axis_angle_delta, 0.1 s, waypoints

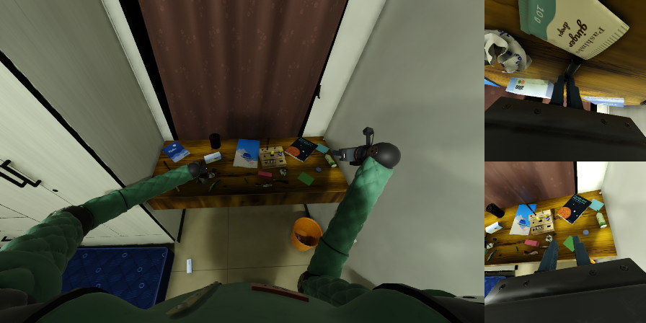R 666 -434 359, 73 10 -68, 14 -99 0, 29. L 858 268 16, 67 3 -74, -5 100 0, 7. Base. Camera 139 1 912, 65 -1 -76, -1 -100 0

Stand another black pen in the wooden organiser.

right position: 0.0 0.0 0.0; rotation: 0.59 -0.26 0.77 0.1; gripper: 3.0
left position: 1.2 -0.1 2.6; rotation: -0.11 0.50 -0.86 0.6; gripper: 0.0
base: 0.0 0.0 0.0
